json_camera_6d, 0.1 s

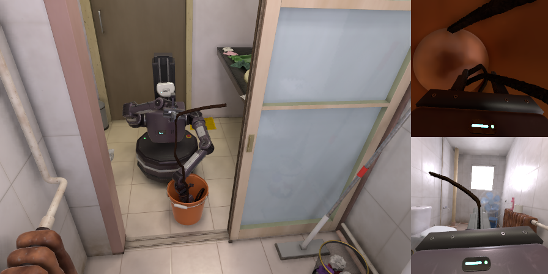R -140 -97 1273, 24 27 -93, -96 -7 -27, 4. L -103 511 1871, 33 88 34, 68 3 -73, 52. Camera 1556, 4 -83 -56
{"right": {"position": [-0.140, -0.097, 1.273], "rotation": [0.132, -0.962, -0.240, -0.961, -0.065, -0.267], "gripper": 0.004}, "left": {"position": [-0.103, 0.511, 1.871], "rotation": [0.651, -0.473, 0.594, 0.685, 0.028, -0.728], "gripper": 0.052}}

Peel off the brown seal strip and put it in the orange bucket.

{"right": {"position": [-0.140, -0.097, 1.273], "rotation": [0.133, -0.962, -0.240, -0.962, -0.067, -0.265], "gripper": 0.000}, "left": {"position": [-0.120, 0.471, 1.853], "rotation": [0.651, -0.474, 0.593, 0.685, 0.029, -0.728], "gripper": 0.052}}
